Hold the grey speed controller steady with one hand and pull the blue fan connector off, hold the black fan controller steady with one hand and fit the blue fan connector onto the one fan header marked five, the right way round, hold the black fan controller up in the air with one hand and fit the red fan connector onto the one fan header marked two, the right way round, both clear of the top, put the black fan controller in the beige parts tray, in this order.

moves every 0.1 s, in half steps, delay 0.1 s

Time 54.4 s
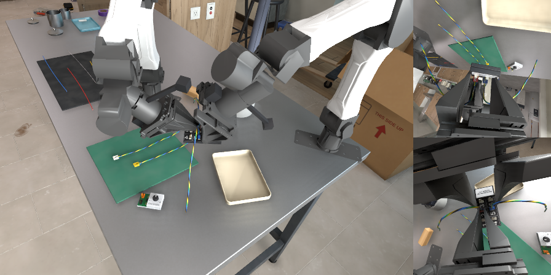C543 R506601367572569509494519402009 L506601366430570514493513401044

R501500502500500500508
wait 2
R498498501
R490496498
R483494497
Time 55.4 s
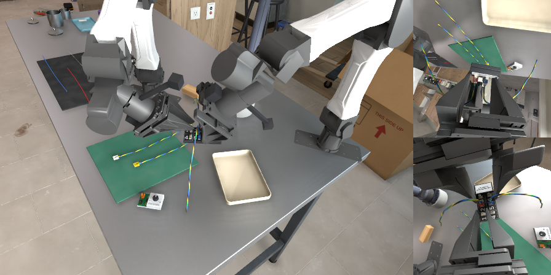C543 R502600367572568509494519402017 L506601366430570514494513401044

R449484500496506502500 L514508498498466501500
R441486497495506503500 L520510495496452502500
R435492494492506502500 L523510493496442502500
R438502487494506501500 L527512491496436502500
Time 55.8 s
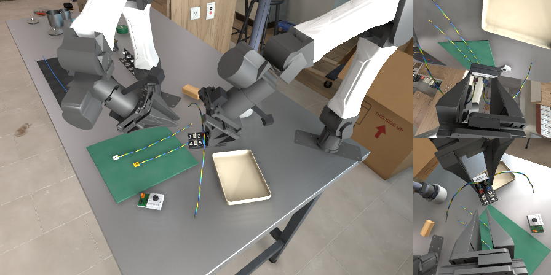C543 R490598367572569504490517402017 L510604365430571493521512403044

R449514482496506502500 L526512490496434502500
R460522482 L527514491496434502500
R467522483 L530516492496434500500
R475518485 L530514492496434500500
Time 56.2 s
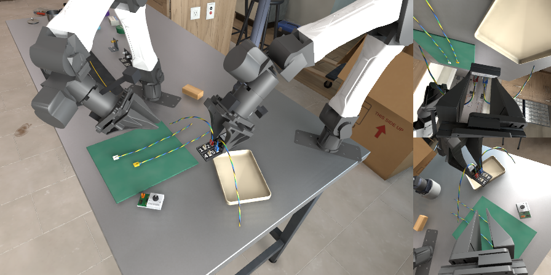C543 R481600364572570500487514402017 L517608364442573462562509422044

R484512490500502500500 L530510492495434503500
R491508495500502500533 L530512492495434503500
L530516492494434501500
L528518493494436501500
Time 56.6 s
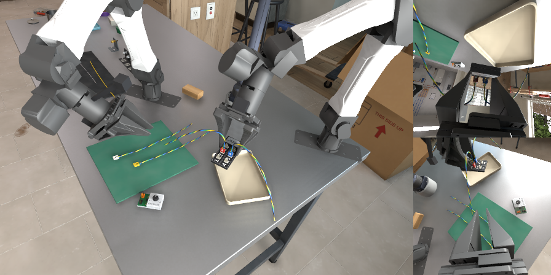C543 R478602362572570499486514402031 L524612363466572439590507458044

L526522494494438501500
L520534495496450500500
L509552496496472502500
L503558496
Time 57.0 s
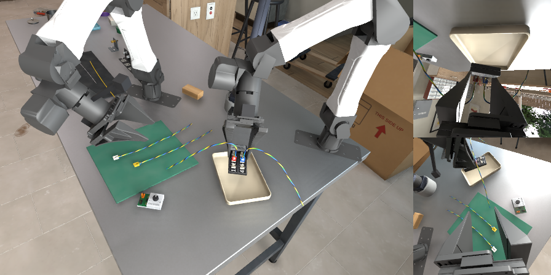C543 R478602362572570499486514402050 L529619363492571430600505494044

L503550501500498500500
L503538501
L503528501501500497500
L504520503
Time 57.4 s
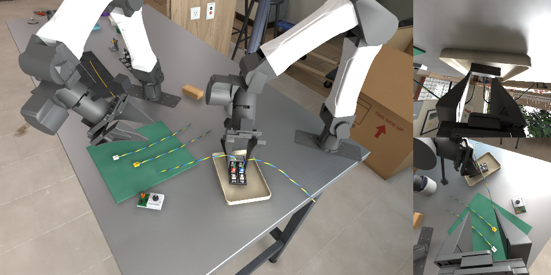C543 R478602362572570499486514402050 L530628363494571430600505496044

L502512504
hold
hold
L499506503500500500514
L496500502499500503500
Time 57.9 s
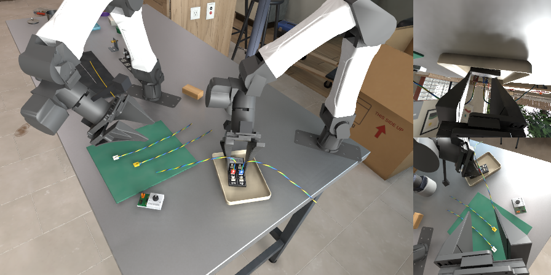C543 R478602362572570499486514402050 L529628363493571430600505496046

L496500500
L498500501
L499492507
L502480514500500500500
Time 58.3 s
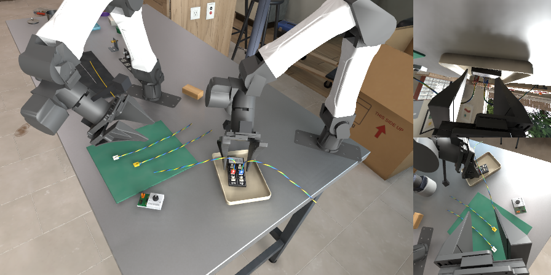C543 R478602362572570499486514402050 L529628363493571430600506496058

L501462524
L498448532
L500438533
L508432531501500502500
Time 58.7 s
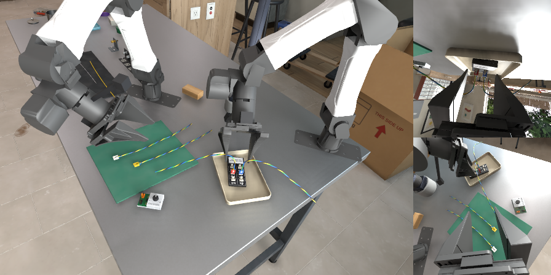C543 R478602362572570499486514402050 L529621368493571430600506496058

L518424523
L521420516
L523426511
L520438508
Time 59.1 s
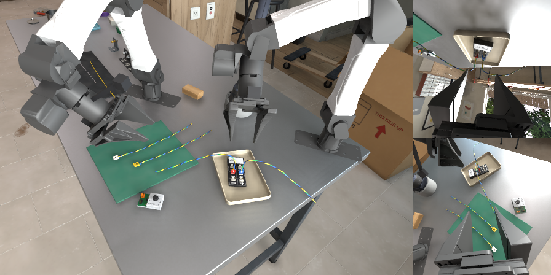C543 R478602362572570499486514402050 L532609372493572431600506496058

L515454504
L510468502
L504482500
hold
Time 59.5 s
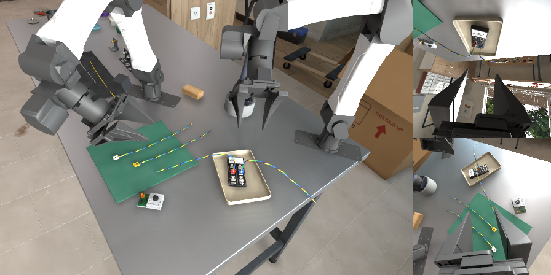C543 R478602362572570499486514402050 L536600374493572431600506496058

hold
hold
hold
hold
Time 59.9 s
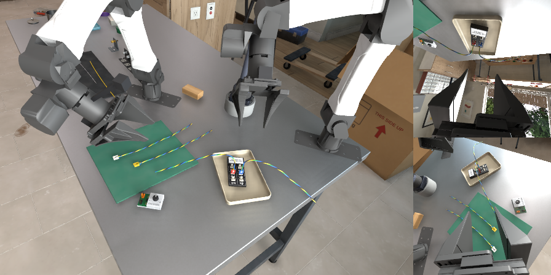C543 R478602362572570499486514402050 L536599374493572431600505496058

hold
hold
hold
hold
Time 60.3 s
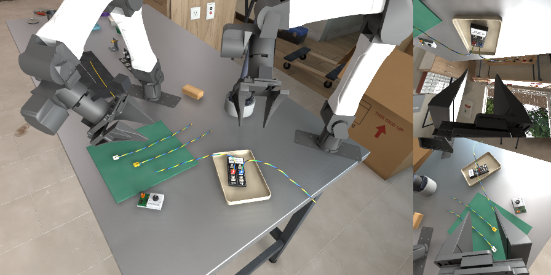C543 R478602362572570499486514402050 L536599374493572431600505496058

done
